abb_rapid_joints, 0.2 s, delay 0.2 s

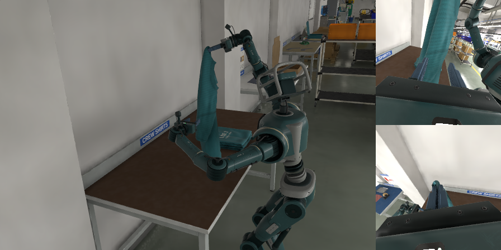R joints 140 21 -64 67 -97 82 32, 461 -57 1561, 86 41 -30, 43 -90 0, 2. L joints 81 62 -67 91 -12 63 -74, 476 163 1210, -1 -100 0, -100 1 -1, 50. Torso joints 379. Base. Camera -243 1630 1829, 43 -83 -37, -90 -44 -5
T_ROB_R: MoveAbsJ [139.6,20.6,-63.8,67.2,-97.1,82.1,32.2], vmax, fine, tool0;
T_ROB_R: g_MoveTo 2.5;
T_ROB_L: MoveAbsJ [81.0,61.6,-67.4,91.5,-12.0,63.0,-73.6], vmax, fine, tool0;
T_ROB_L: g_MoveTo 50.1;
Set_torso [378.7];
Set_base [0.0,0.0,0.0];

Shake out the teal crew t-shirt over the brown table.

T_ROB_R: MoveAbsJ [144.2,14.9,-70.4,64.2,-104.4,87.3,42.1], vmax, fine, tool0;
T_ROB_R: g_MoveTo 0.0;
